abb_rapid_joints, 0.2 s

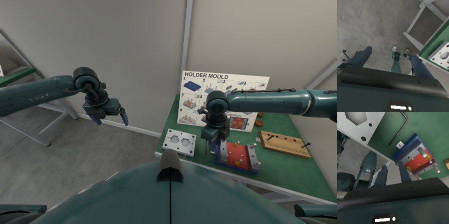R joints 85 44 -103 119 90 -93 37, 320 -191 113, -24 -20 -95, 63 -78 0, 31. L joints 80 60 -85 117 -96 89 -123, 400 248 161, 0 0 -100, 0 -100 0, 110. Torso joints 427. Base. Camera 108 1 554, 67 1 -74, 1 -100 0
T_ROB_R: MoveAbsJ [85.2,43.7,-102.9,119.1,90.0,-92.5,37.2], vmax, fine, tool0;
T_ROB_R: g_MoveTo 31.5;
T_ROB_L: MoveAbsJ [80.0,60.1,-84.6,117.2,-95.9,89.4,-123.1], vmax, fine, tool0;
T_ROB_L: g_MoveTo 110.0;
Set_torso [427.1];
Set_base [0.0,0.0,0.0];

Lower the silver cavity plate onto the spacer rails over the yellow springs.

T_ROB_R: MoveAbsJ [83.6,40.0,-101.0,116.3,88.9,-86.8,51.6], vmax, fine, tool0;
Set_base [0.2,-0.2,0.0];
